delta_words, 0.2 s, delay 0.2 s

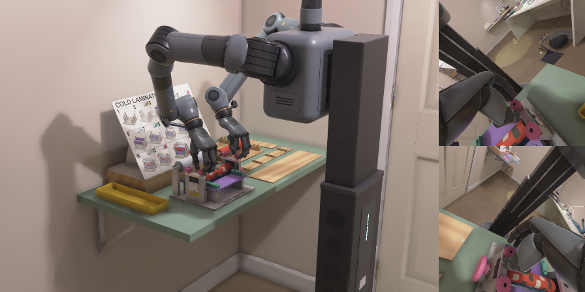R 69 670 1989, 0 100 0, 66 0 -75, 32, tips 17 22 123, 26 71 124, 6 71 124, -13 40 66. L -59 669 1821, 1 100 1, -66 0 75, 32, tips 17 -23 124, 26 -71 125, 6 -71 124, -13 -40 66. Base. Camera 799, 0 31 95, 100 0 0

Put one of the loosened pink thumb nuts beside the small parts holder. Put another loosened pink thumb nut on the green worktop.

R right 1 down 1 near 3 cw 51 open 1t500500500i500499500m500500500r500500500 L right 1 down 1 near 2 cw 51 open 1t500500500i501500500m500500500r500500499 B500500500
